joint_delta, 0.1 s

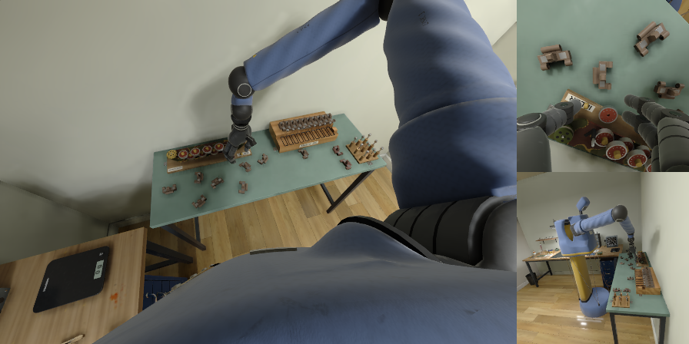R joints 104 30 -123 118 -55 -4 56, 657 -78 876, 6 12 -99, -48 88 7, 70, tips 0 -48 176, 15 45 178, -15 45 178. Torso joints 729. Base. Head -16 57. Camera 124 -24 1531, 52 -15 -84, -27 -96 0

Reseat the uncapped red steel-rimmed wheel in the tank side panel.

R501486499474470525544502t500500500i500502500m500502500 B500500500
